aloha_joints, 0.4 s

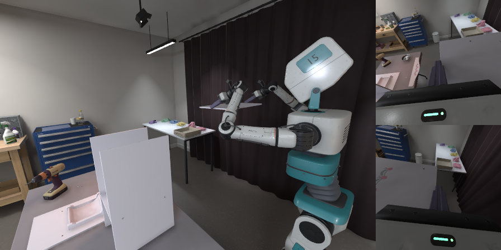R joints 101 48 -59 104 55 -92 -132, 613 -271 581, 86 -8 -50, -7 -100 4, 0. L joints 88 24 -42 101 35 -106 -136, 622 163 579, 86 3 -50, 2 -100 -3, 0. Torso joints 401. Base. Camera -148 1011 703, 76 -61 -22, -63 -78 -3
[1.538, 0.411, -0.735, 1.756, 0.615, -1.855, -2.382, 0.00, 1.759, 0.840, -1.037, 1.819, 0.962, -1.606, -2.303, 0.00, 0.401, 0.000, 0.000, 0.000]

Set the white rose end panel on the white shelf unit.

[1.530, 0.393, -0.722, 1.767, 0.642, -1.818, -2.377, 0.00, 1.752, 0.827, -1.022, 1.832, 0.993, -1.566, -2.299, 0.00, 0.401, 0.017, 0.000, -0.012]
